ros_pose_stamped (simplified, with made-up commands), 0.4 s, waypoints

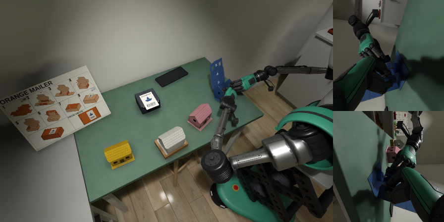R 487 -54 49, 65 30 -70, -25 95 17, 0, tips 13 38 124, 21 50 125, 4 51 123, -13 50 122, -27 52 110. L 478 40 45, 69 -16 -71, 6 98 -16, 0, tips 13 -36 123, 21 -49 124, 5 -49 124, -13 -50 122, -28 -52 110. Base. Camera 95 716 861, 49 -33 -80, -58 -81 -2
right_pose: {position: {x: 0.4873, y: -0.0540, z: 0.0487}, orientation: {x: -0.087, y: 0.919, z: 0.127, w: 0.364}}
right_gripper: {position: 0.0000}
right_thumb: {thumb_x: 0.0130, thumb_y: 0.0376, thumb_z: 0.1237}
right_index: {index_x: 0.0207, index_y: 0.0498, index_z: 0.1247}
right_middle: {middle_x: 0.0040, middle_y: 0.0510, middle_z: 0.1234}
right_ring: {ring_x: -0.0126, ring_y: 0.0501, ring_z: 0.1216}
right_little: {little_x: -0.0269, little_y: 0.0519, little_z: 0.1101}
left_pose: {position: {x: 0.4784, y: 0.0401, z: 0.0453}, orientation: {x: -0.003, y: 0.924, z: -0.087, w: 0.371}}
left_gripper: {position: 0.0000}
left_thumb: {thumb_x: 0.0133, thumb_y: -0.0361, thumb_z: 0.1232}
left_index: {index_x: 0.0206, index_y: -0.0490, index_z: 0.1236}
left_middle: {middle_x: 0.0046, middle_y: -0.0491, middle_z: 0.1240}
left_ring: {ring_x: -0.0128, ring_y: -0.0495, ring_z: 0.1217}
left_little: {little_x: -0.0280, little_y: -0.0520, little_z: 0.1098}
base: {forward: 0.0000, left: 0.0000, turn_left: 0.000}

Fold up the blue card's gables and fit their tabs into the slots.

right_pose: {position: {x: 0.4819, y: -0.0553, z: 0.0293}, orientation: {x: -0.087, y: 0.904, z: 0.125, w: 0.400}}
right_thumb: {thumb_x: 0.0176, thumb_y: 0.0516, thumb_z: 0.1186}
right_index: {index_x: 0.0204, index_y: 0.0428, index_z: 0.1216}
right_middle: {middle_x: 0.0041, middle_y: 0.0502, middle_z: 0.1229}
right_ring: {ring_x: -0.0117, ring_y: 0.0464, ring_z: 0.1198}
right_little: {little_x: -0.0271, little_y: 0.0486, little_z: 0.1089}
left_pose: {position: {x: 0.4741, y: 0.0403, z: 0.0279}, orientation: {x: -0.003, y: 0.909, z: -0.083, w: 0.409}}
left_thumb: {thumb_x: 0.0183, thumb_y: -0.0503, thumb_z: 0.1182}
left_index: {index_x: 0.0202, index_y: -0.0449, index_z: 0.1216}
left_middle: {middle_x: 0.0040, middle_y: -0.0467, middle_z: 0.1235}
left_ring: {ring_x: -0.0118, ring_y: -0.0474, ring_z: 0.1206}
left_little: {little_x: -0.0288, little_y: -0.0497, little_z: 0.1087}
base: {forward: 0.0002, left: 0.0000, turn_left: 0.000}
